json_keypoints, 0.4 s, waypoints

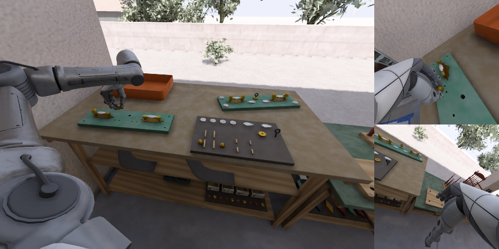R 501 -451 254, 0 0 -100, 100 0 0, 104, tips 9 -10 133, 25 112 135, 7 113 135, -11 113 131. L 500 637 103, 0 -1 -100, 48 -88 0, 11, tips 16 -34 134, 27 -62 136, 7 -61 135, -11 -47 60. Base. Head 29 39. Camera 128 43 483, 68 38 -63, 49 -87 0
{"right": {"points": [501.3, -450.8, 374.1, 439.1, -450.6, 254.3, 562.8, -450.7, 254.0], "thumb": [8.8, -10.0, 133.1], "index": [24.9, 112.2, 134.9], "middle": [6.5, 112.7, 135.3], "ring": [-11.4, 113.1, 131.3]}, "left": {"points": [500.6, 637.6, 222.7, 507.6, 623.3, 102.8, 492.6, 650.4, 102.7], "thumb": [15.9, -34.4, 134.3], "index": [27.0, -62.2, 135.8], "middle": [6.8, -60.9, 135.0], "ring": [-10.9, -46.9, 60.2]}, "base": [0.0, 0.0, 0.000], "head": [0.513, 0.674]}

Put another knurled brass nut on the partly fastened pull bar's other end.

{"right": {"points": [501.4, -450.6, 374.6, 439.4, -450.3, 254.7, 563.1, -450.5, 254.6]}, "left": {"points": [484.0, 710.8, 207.4, 490.9, 704.2, 87.3, 476.3, 717.9, 87.4], "thumb": [15.9, -48.4, 130.3], "index": [24.3, -51.7, 132.0], "middle": [6.6, -56.7, 132.9], "ring": [-10.9, -47.0, 60.2]}, "head": [0.511, 0.675]}
